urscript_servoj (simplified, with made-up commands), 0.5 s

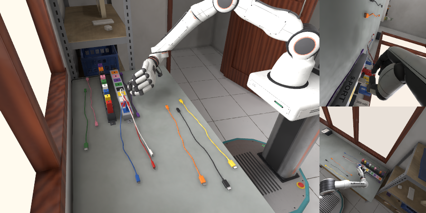R joints 40 61 78 -70 -91 -4, 757 -239 79, 92 13 -37, -11 99 7, 0, tips 24 52 155, 26 82 157, 9 62 105, -14 57 94, -31 55 85. Torso joints 566. Base. Camera 881 637 651, -25 -76 -61, -95 31 0
servoj([0.6969, 1.0667, 1.3569, -1.2178, -1.5908, -0.0650])
rq_move(255)
set_thumb([0.024, 0.052, 0.155])
set_index([0.026, 0.082, 0.157])
set_middle([0.009, 0.062, 0.105])
set_ring([-0.014, 0.057, 0.094])
set_little([-0.031, 0.055, 0.085])
set_torso([0.566])
set_base([0.000, 0.000, 0.0000])

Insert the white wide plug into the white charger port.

servoj([0.6039, 0.8884, 1.5340, -1.4779, -1.3339, 0.1331])
set_thumb([0.025, 0.058, 0.152])
set_index([0.027, 0.074, 0.155])
set_middle([0.009, 0.062, 0.104])
set_ring([-0.014, 0.058, 0.091])
set_little([-0.030, 0.056, 0.084])
